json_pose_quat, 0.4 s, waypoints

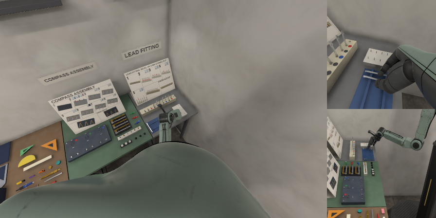R 603 80 845, 30 31 -90, 61 -79 -7, 1, tips 19 42 149, 22 71 151, 8 52 89, -13 48 80. Base. Head 14 56. Camera 100 17 1689, 54 14 -83, 25 -97 0
{"arm": {"position": [0.603, 0.080, 0.845], "rotation": [0.104, -0.926, -0.306, -0.194], "gripper": 0.001, "thumb": [0.019, 0.042, 0.149], "index": [0.022, 0.071, 0.151], "middle": [0.008, 0.052, 0.089], "ring": [-0.013, 0.048, 0.080]}, "base": [0.000, 0.000, 0.000], "head": [0.250, 0.980]}

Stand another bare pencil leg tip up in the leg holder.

{"arm": {"position": [0.602, 0.075, 0.835], "rotation": [0.100, -0.928, -0.306, -0.190], "gripper": 0.000, "index": [0.021, 0.071, 0.151]}, "head": [0.247, 0.980]}
